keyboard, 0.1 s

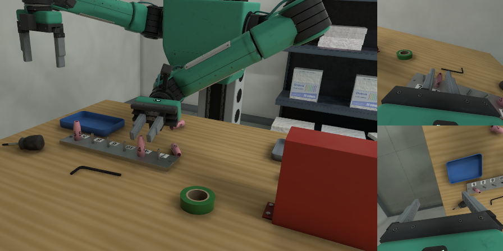R -368 161 876, 0 100 0, 89 0 -46, 110. L -88 279 682, -24 26 -94, -97 0 25, 28. Camera 1137, 2 35 94, 100 -5 0

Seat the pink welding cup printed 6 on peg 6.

L> d2 r15 i2 l1
